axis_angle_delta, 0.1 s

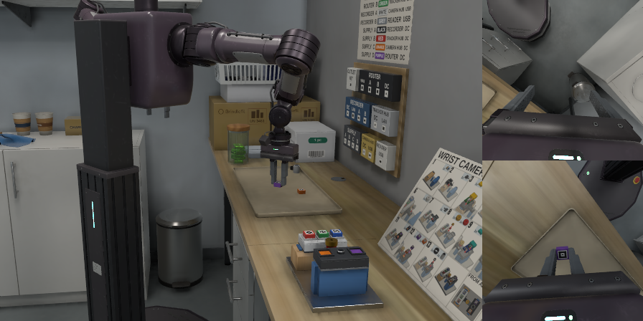R 286 -334 854, 1 0 -100, -20 98 0, 23. L 410 422 975, 0 0 -100, 0 100 0, 110. Base. Camera -879 -1234 1284, 72 65 -24, 67 -74 0

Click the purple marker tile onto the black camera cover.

right position: -2.9 -4.4 0.6; rotation: 0.00 0.00 -1.00 6.0; gripper: 0.0
left position: 0.0 0.0 0.0
